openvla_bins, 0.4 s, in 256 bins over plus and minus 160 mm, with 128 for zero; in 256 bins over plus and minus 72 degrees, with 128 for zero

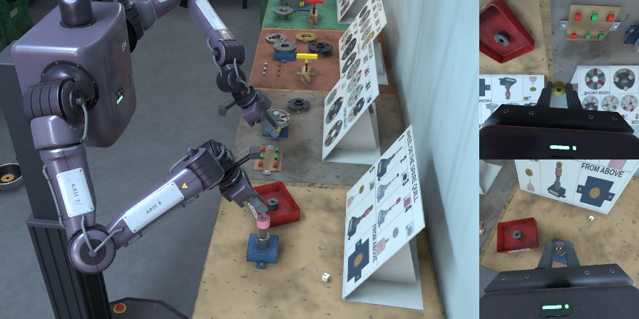R 53 114 1424, 59 57 57, 24 55 -80, 22. L 106 -90 1690, 62 64 44, 15 -65 74, 27. Base. Camera 1082, -1 -82 -57

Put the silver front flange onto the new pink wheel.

134 129 131 128 128 128 0 127 128 127 128 128 128 0 128 128 128
